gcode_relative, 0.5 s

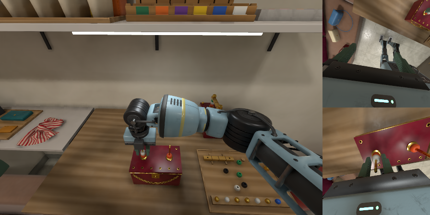R 468 27 946, 0 0 -100, -15 -99 0, 30. L 289 301 1205, 0 0 -100, 0 -100 0, 110. Base. Head -7 37. Camera 153 -10 1409, 79 -10 -60, -12 -99 0

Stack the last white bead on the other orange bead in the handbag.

T1 G91 G1 X0.2 Y-4.0 Z57.2
